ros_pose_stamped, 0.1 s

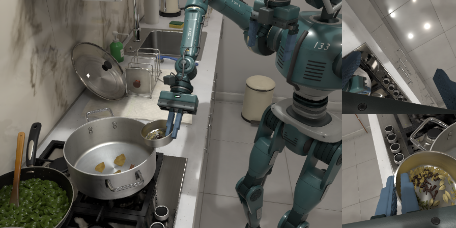R 614 -41 225, 61 49 -63, 61 -79 -3, 8. L 350 41 450, 0 0 -100, 0 100 0, 110. Camera 1040 565 793, -48 -68 -56, -82 57 0
right_pose: {position: {x: 0.6138, y: -0.0412, z: 0.2245}, orientation: {x: -0.856, y: -0.285, z: -0.404, w: 0.151}}
right_gripper: {position: 0.0078}
left_pose: {position: {x: 0.3503, y: 0.0410, z: 0.4503}, orientation: {x: 0.000, y: -1.000, z: 0.000, w: 0.000}}
left_gripper: {position: 0.1100}

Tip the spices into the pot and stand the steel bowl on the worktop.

right_pose: {position: {x: 0.6202, y: -0.0478, z: 0.2260}, orientation: {x: -0.865, y: -0.264, z: -0.397, w: 0.157}}
right_gripper: {position: 0.0000}
left_pose: {position: {x: 0.3500, y: 0.0409, z: 0.4501}, orientation: {x: 0.000, y: -1.000, z: 0.000, w: 0.000}}
